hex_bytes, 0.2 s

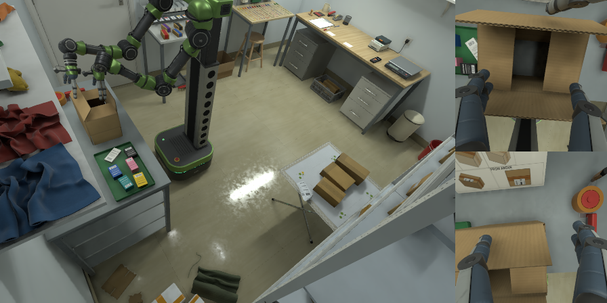R -755 1061 1205, -24 96 -17, -59 0 81, 126, tips 0 -75 146, 12 74 146, -12 74 147. L -597 1041 1200, -17 97 -15, -59 2 81, 126, tips 0 74 147, 12 -74 147, -12 -71 148. Base. Camera 1333, 13 77 62, 99 -16 0

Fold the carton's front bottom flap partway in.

86E7C98EB80878180400D8008008008008008008008008007557F56BE82494B80000080080D803800800800800800800800800800
